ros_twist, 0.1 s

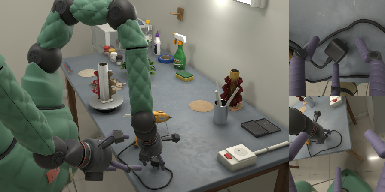R 436 -39 1000, 45 75 -48, 86 -51 1, 102. L 431 229 787, 6 37 -92, 84 -53 -15, 71. Camera 736 -713 1574, -31 83 -46, 94 35 0

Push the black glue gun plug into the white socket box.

right_twist: {linear: {x: 0.000, y: 0.000, z: 0.000}, angular: {x: 0.00, y: 0.00, z: 0.00}}
right_gripper: {position: 0.102}
left_twist: {linear: {x: 0.005, y: 0.008, z: 0.005}, angular: {x: -0.46, y: 0.08, z: 0.01}}
left_gripper: {position: 0.071}
